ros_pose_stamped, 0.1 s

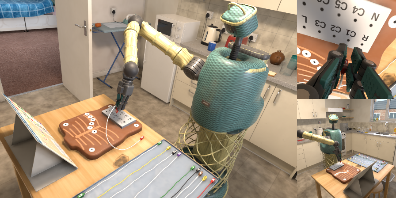R 619 -303 148, 27 3 -96, -11 99 0, 11. Base. Camera 1241 535 846, -61 -60 -51, -75 65 12
pose: {position: {x: 0.6188, y: -0.3032, z: 0.1478}, orientation: {x: -0.053, y: 0.989, z: 0.008, w: 0.138}}
gripper: {position: 0.0112}
base: {forward: 0.0000, left: 0.0000, turn_left: 0.000}

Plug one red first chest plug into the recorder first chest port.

pose: {position: {x: 0.6167, y: -0.3040, z: 0.1414}, orientation: {x: -0.053, y: 0.989, z: 0.008, w: 0.138}}
gripper: {position: 0.0060}
